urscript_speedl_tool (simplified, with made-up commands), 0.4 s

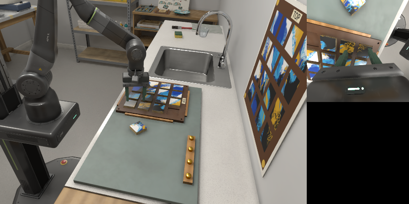R -54 559 815, 0 100 0, -99 0 -12, 63. Base. Camera 642, 3 58 82, 100 -5 0

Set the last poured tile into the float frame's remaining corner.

speedl(in_tool([0.245, 0.001, 0.018, 0.00, 0.00, -0.97]), a=5)
rq_move(110)
set_base([0.000, 0.000, 0.000])
